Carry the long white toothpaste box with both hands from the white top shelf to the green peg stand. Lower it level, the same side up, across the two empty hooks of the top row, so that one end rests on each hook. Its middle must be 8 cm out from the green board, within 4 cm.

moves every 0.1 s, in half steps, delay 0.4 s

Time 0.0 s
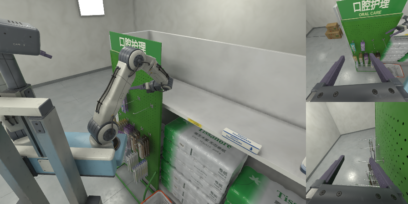C530 R471619494423539550563533570080e479548423 L354561480552557563575505434080e363536382

hold
R507500496503498497500 L505502503
R519502488507492489500 L514504512500502502500
R539506475514484475500 L529508524500504502500
R561512459524474461500 L545512536499508504500
R588516443532464446500 L565516547501510504500
R609520432539454433500 L584520554501510506500
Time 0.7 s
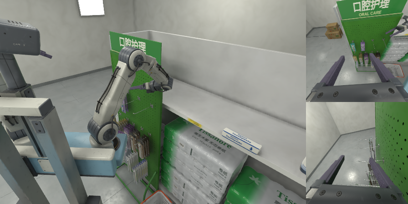C530 R471619494423539550563533571080e479548423 L354561481552557563575505434080e363536382

R626522424543448426500 L598524555502510507500
R633522419546444423500 L606528553503510505497
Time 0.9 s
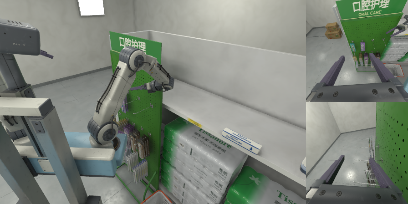C530 R473619493423541549562528574080e479548423 L355562482552558563574505434080e362536382

R635522418544442422500 L610530546505510505500
R638522417541438424500 L614532538505508503500
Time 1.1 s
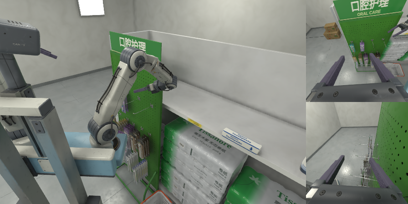C530 R479620489425547546558514581080e481548421 L360563486553559561573506432080e360536382

R638522417535432424500 L616536533505508503500
R638522415529428425500 L617540525505506503500
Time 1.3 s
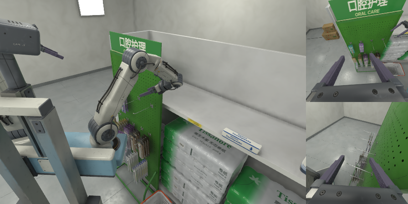C530 R489622483429556542547493588080e483548419 L367565490553560560571508430080e357535383

R638522417524424428500 L615544518507506504500
R640522415520422429500 L615548510507506504497
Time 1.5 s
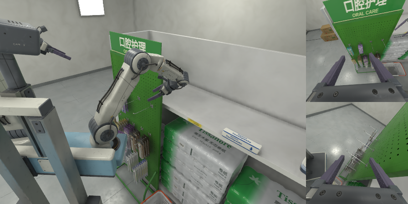C530 R500624477435565540529473592080e485549417 L376567494554560559568509428077e355535385

R640520415515420430500 L613552503509506504500
R642518417513420431500 L612556497509504504500
